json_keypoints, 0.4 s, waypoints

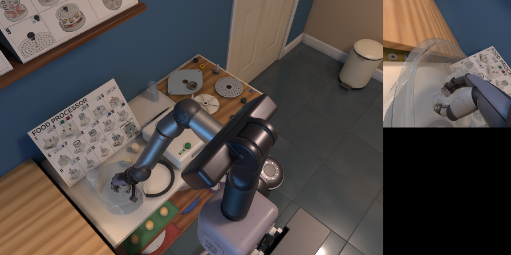R 495 78 113, 0 0 -100, 89 46 0, 25, tips 13 20 104, 20 57 105, 5 57 105, -8 34 49. Base. Camera -84 297 1257, 42 -44 -80, -72 -69 0
{"arm": {"points": [495.7, 78.3, 232.7, 475.6, 67.9, 112.8, 515.1, 88.4, 112.6], "thumb": [12.9, 19.8, 104.2], "index": [20.3, 57.3, 105.2], "middle": [5.4, 56.6, 105.0], "ring": [-8.1, 33.7, 49.1]}, "base": [0.0, 0.0, 0.000]}

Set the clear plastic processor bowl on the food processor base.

{"arm": {"points": [496.6, -16.6, 308.0, 482.0, -23.3, 188.1, 510.0, -10.4, 187.9], "thumb": [14.8, 40.1, 98.1], "index": [18.7, 46.8, 102.2], "middle": [5.1, 48.3, 101.9], "ring": [-8.1, 35.5, 47.3]}, "base": [0.0, 0.2, 0.000]}
